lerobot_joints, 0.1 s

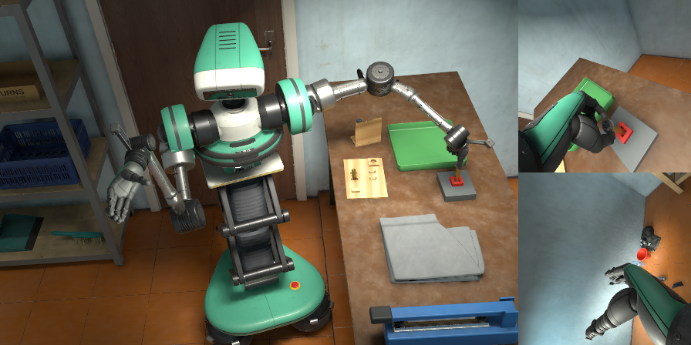R joints 64 2 16 126 -11 -96 101, 515 -365 565, 96 23 17, 28 -88 -39, 96, tips 15 -12 123, 21 106 124, 4 106 125, -13 107 122, -28 104 102. L joints 21 100 -35 75 73 -94 126, 266 735 133, 2 3 -100, 80 -60 0, 15, tips 16 -25 124, 15 -68 125, 6 -43 68, -9 -40 60, -22 -40 54. Torso joints 270. Base. Camera 1652 -222 1574, -74 13 -67, 25 96 -10
{"right_j1.pos": 63.5, "right_j2.pos": 1.6, "right_j3.pos": 16.3, "right_j4.pos": 126.1, "right_j5.pos": -11.0, "right_j6.pos": -96.3, "right_j7.pos": 101.3, "right_grip.pos": 100, "right_thumb_x.pos": 14.9, "right_thumb_y.pos": -12.1, "right_thumb_z.pos": 123.0, "right_index_x.pos": 21.1, "right_index_y.pos": 105.7, "right_index_z.pos": 124.2, "right_middle_x.pos": 3.9, "right_middle_y.pos": 106.3, "right_middle_z.pos": 125.3, "right_ring_x.pos": -12.5, "right_ring_y.pos": 106.7, "right_ring_z.pos": 121.6, "right_little_x.pos": -28.1, "right_little_y.pos": 104.4, "right_little_z.pos": 102.2, "left_j1.pos": 21.3, "left_j2.pos": 99.9, "left_j3.pos": -35.2, "left_j4.pos": 74.7, "left_j5.pos": 73.0, "left_j6.pos": -94.0, "left_j7.pos": 125.8, "left_grip.pos": 16, "left_thumb_x.pos": 15.7, "left_thumb_y.pos": -25.5, "left_thumb_z.pos": 123.9, "left_index_x.pos": 15.5, "left_index_y.pos": -68.0, "left_index_z.pos": 124.8, "left_middle_x.pos": 6.4, "left_middle_y.pos": -43.3, "left_middle_z.pos": 68.4, "left_ring_x.pos": -9.5, "left_ring_y.pos": -40.4, "left_ring_z.pos": 59.7, "left_little_x.pos": -21.6, "left_little_y.pos": -39.6, "left_little_z.pos": 54.2, "t1.pos": 269.6, "forward.pos": 0.0, "left.pos": 0.0, "turn_left.pos": 0.0}

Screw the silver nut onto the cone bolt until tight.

{"right_j1.pos": 63.5, "right_j2.pos": 1.6, "right_j3.pos": 16.6, "right_j4.pos": 126.2, "right_j5.pos": -10.8, "right_j6.pos": -96.4, "right_j7.pos": 101.2, "right_grip.pos": 100, "right_thumb_x.pos": 14.9, "right_thumb_y.pos": -12.0, "right_thumb_z.pos": 123.1, "right_index_x.pos": 21.1, "right_index_y.pos": 105.6, "right_index_z.pos": 124.3, "right_middle_x.pos": 3.9, "right_middle_y.pos": 106.3, "right_middle_z.pos": 125.3, "right_ring_x.pos": -12.6, "right_ring_y.pos": 106.7, "right_ring_z.pos": 121.6, "right_little_x.pos": -28.1, "right_little_y.pos": 104.3, "right_little_z.pos": 102.2, "left_j1.pos": 21.2, "left_j2.pos": 94.0, "left_j3.pos": -28.6, "left_j4.pos": 69.0, "left_j5.pos": 69.5, "left_j6.pos": -102.4, "left_j7.pos": 130.3, "left_grip.pos": 17, "left_thumb_x.pos": 15.1, "left_thumb_y.pos": -25.2, "left_thumb_z.pos": 123.9, "left_index_x.pos": 15.5, "left_index_y.pos": -68.7, "left_index_z.pos": 124.8, "left_middle_x.pos": 6.4, "left_middle_y.pos": -43.3, "left_middle_z.pos": 70.8, "left_ring_x.pos": -10.0, "left_ring_y.pos": -41.0, "left_ring_z.pos": 64.5, "left_little_x.pos": -22.0, "left_little_y.pos": -40.3, "left_little_z.pos": 55.6, "t1.pos": 269.6, "forward.pos": 0.0, "left.pos": 0.0, "turn_left.pos": 0.0}
